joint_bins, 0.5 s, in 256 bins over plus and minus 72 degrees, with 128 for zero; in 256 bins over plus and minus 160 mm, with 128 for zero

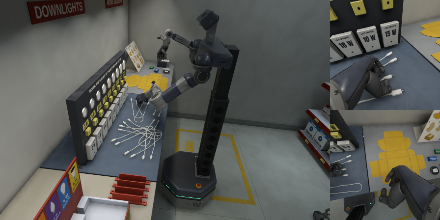R joints 92 88 -68 101 97 -100 54, 356 -387 302, -27 51 -82, 69 -49 -53, 10, tips 17 29 106, 18 65 108, 6 43 75, -10 41 66, -21 39 59. L joints 15 53 -102 83 12 -50 108, 481 -106 20, 1 -47 -88, -100 -3 0, 11, tips 18 -28 107, 17 -65 108, 6 -43 75, -11 -40 66, -22 -39 59. Torso joints 643. Base. Camera 227 1400 850, 3 -86 -50, -99 -8 8

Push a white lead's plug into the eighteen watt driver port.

128 128 128 128 128 128 128 25 128 128 128 128 128 128 128 128 128 128 128 128 128 128 128 126 124 127 121 123 133 131 27 128 128 128 128 128 127 128 128 127 129 128 128 128 128 128 129 128 128 128
